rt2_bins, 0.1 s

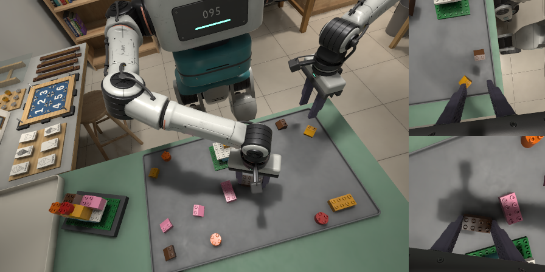R 501 5 802, 0 0 -100, -43 -90 0, 62. L 339 246 882, 0 0 -100, -100 -1 0, 47. Base. Camera 718 -96 1470, -54 -1 -84, 21 97 -15

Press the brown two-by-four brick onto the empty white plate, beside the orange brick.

0 128 128 130 128 128 128 150 128 128 128 128 128 128 161 128 128 128
